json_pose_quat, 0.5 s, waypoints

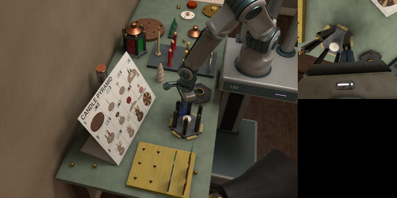R 279 -271 97, -1 0 -100, -87 -50 1, 2. Base. Camera 1154 -212 1145, -63 -16 -76, -24 97 0
{"arm": {"position": [0.279, -0.271, 0.097], "rotation": [0.002, 0.866, -0.500, -0.003], "gripper": 0.002}, "base": [0.000, 0.000, 0.000]}

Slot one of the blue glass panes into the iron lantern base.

{"arm": {"gripper": 0.018}}
